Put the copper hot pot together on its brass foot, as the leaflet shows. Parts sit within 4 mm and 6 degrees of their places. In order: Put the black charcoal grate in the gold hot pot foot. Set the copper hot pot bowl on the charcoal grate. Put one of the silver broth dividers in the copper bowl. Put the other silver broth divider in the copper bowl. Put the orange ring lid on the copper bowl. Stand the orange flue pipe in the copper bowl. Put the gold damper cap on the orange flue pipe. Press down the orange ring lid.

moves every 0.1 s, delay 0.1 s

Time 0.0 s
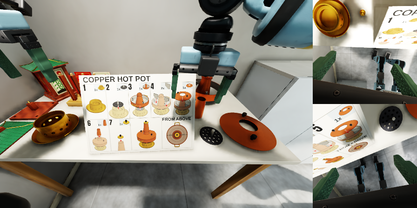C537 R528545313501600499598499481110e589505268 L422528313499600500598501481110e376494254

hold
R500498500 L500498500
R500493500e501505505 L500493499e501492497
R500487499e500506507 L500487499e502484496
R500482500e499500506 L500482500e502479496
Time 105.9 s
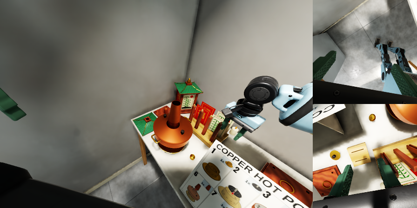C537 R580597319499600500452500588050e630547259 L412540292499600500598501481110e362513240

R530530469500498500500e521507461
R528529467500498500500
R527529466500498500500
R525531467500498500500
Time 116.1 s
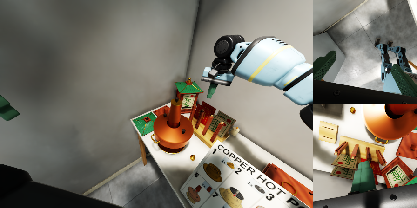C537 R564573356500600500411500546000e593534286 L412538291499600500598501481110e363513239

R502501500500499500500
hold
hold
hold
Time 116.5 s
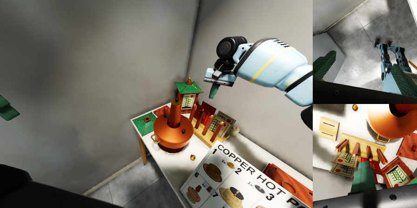C537 R566573356500600500410500543000e594534286 L412539291499600500598501481110e363512239

B504505504
B509513510
B515521516
B520526520
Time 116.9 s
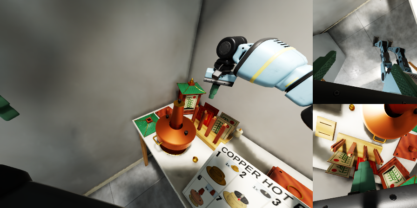C537 R566573357499600500410499543000e595534285 L411538291499600501598501481110e363513239

B521529522
B520528521
R501499499 B517524518
B512517513
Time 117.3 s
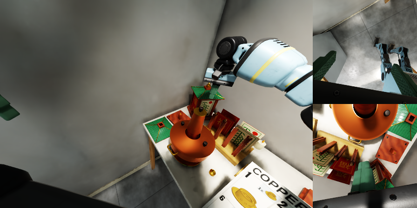C537 R566574356500600500410500543000e596534283 L412539291499600500598501481110e364512238

B506508506
hold
hold
hold
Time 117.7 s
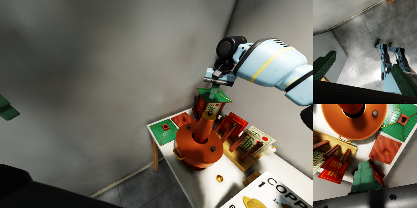C537 R566573356500600500410500543000e594534286 L412539291500600500598501481110e363513239

hold
hold
hold
hold
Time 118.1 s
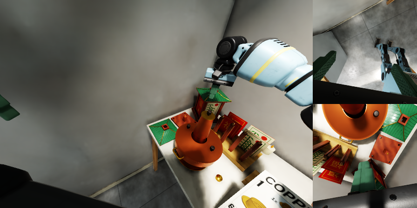C537 R566573356500600500410500543000e594534285 L412539291499600500598501481110e363512238

R501505499
R500512500
R500524501
R500533501
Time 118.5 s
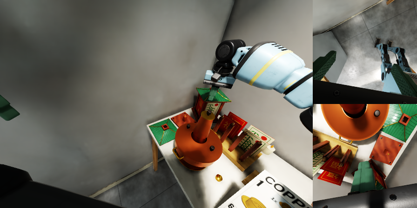C537 R566577356500600500410500543000e595536286 L412539291499600500598501481110e363512239

R500541500
R500545500
R501548500e504522499
R501548500e502520499
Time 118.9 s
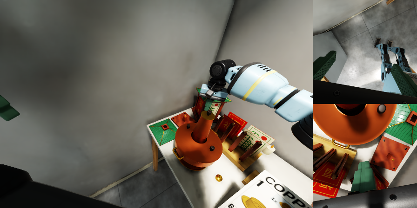C537 R566596356500600500410500543000e597545286 L412539291499600500598501481110e363513239

R500544500e501520499
R500539500
R500530500
R500521500
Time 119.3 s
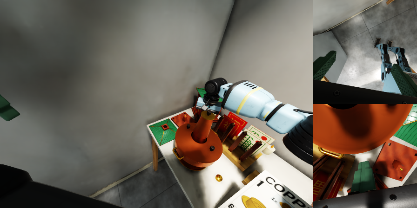C537 R567614356500600500410500543000e597554285 L412539291499600500598501481110e363512239

R500513500
R500507500
hold
hold
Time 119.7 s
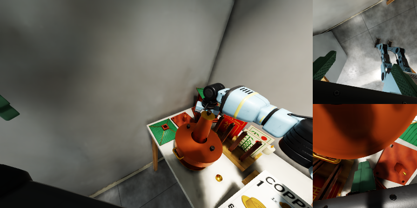C537 R567619356500600500410500543000e597557285 L412538291499600500598501481110e363512239

hold
R500500499
R499500497
R498500496
R497500495
R497500495
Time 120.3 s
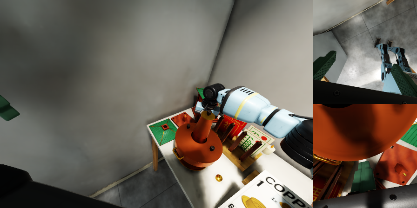C537 R566619355500600500410500543000e598558285 L412539291499600500598501481110e363512239

R498500496
R498500496
R499500497
R499500498
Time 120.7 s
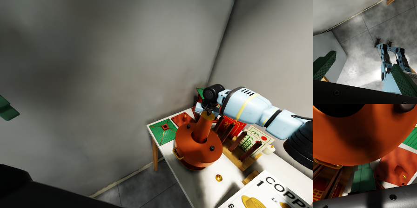C537 R565619353500600500410500543000e599558284 L412539291499600500598501481110e363512239

R499500498
R499500498
hold
hold
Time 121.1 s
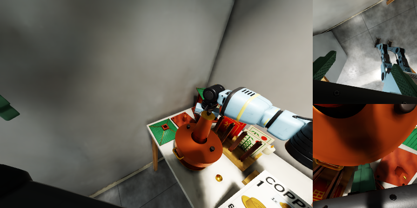C537 R565619352500600500410500543000e600558284 L412539291499600500598501481110e363512239

hold
R500500501
R501499503
R502495505
R503490506
R503482506
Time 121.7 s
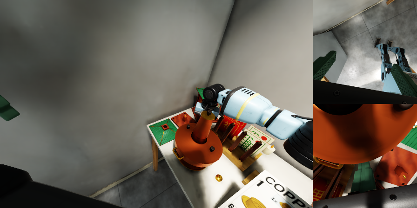C537 R565619354500600500410500543000e599557284 L412538291499600500598501481110e363512239

R503473505500500500512
R502465504
R501459502500500499530e498477502
R500455501e498474501
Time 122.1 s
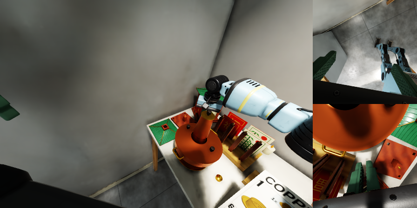C537 R566607356500600500410500543012e598552285 L412538291499600500598501481110e363512239

R500453500500500500524e498475501
R500453499e496477500
R500453500500500500521e494477500
R499458500e492478501
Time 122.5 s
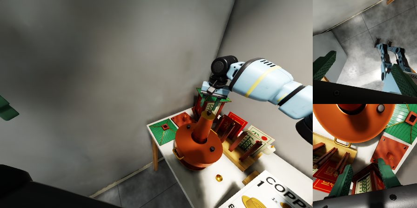C537 R567587356500600500410500543050e597541285 L412538291499600500598501481110e363512238

R500467500500500500506e492482502
R500473500500500500500
R500485499
R500494500
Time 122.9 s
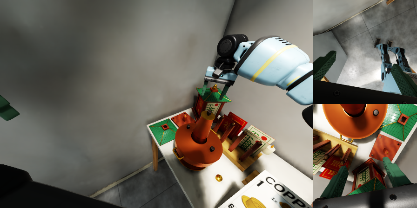C537 R566571356500600500410500543070e594533286 L412538291499600500598501481110e363512239

hold
hold
R500500500
hold
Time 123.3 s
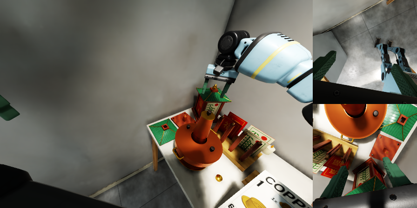C537 R566569356500600500410500543070e593532286 L412539291499600500598501481110e363512239

hold
hold
hold
hold
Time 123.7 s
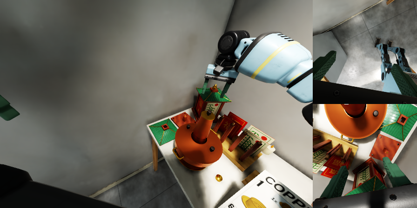C537 R566569356500600500410500543070e593532286 L412538291499600500598501481110e363512239

hold
hold
hold
hold
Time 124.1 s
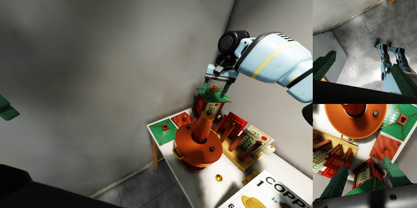C537 R566569356500600500410500543070e593532286 L412538291499600500598501481110e363512239

done
